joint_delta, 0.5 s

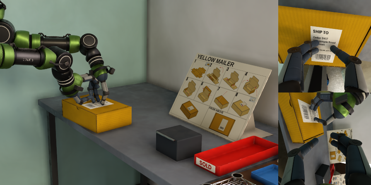R joints -12 -38 117 11 -53 -4, 373 -132 972, 88 27 -39, 42 -6 90, 32, tips 0 -25 145, 12 23 147, -12 24 147. L joints -25 7 79 37 -70 109, 470 -28 895, 0 0 -100, 3 -100 0, 29, tips 0 23 145, 12 -22 146, -12 -23 146. Torso joints 801. Base. Camera -445 -1479 1398, 59 76 -27, 79 -61 0

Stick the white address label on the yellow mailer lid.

R500501499500500500501t500500500i500500499m500500500 L485467533498509512499t500500501i500500500m500500500 B500500500
